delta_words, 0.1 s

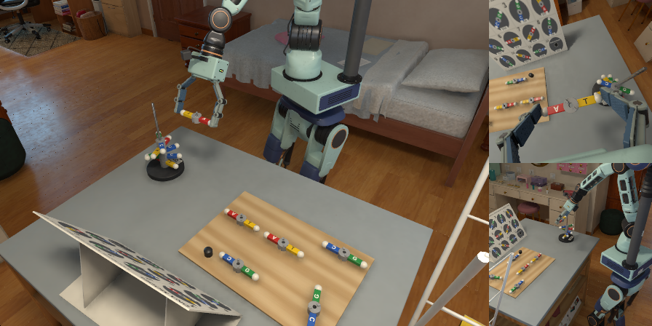R -156 547 899, -29 87 -40, -81 0 59, 127. Base. Camera 1641, -1 63 78, 100 2 0

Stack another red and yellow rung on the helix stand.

R left 38 up 25 away 25 tipaway 0 close 15 B500500500
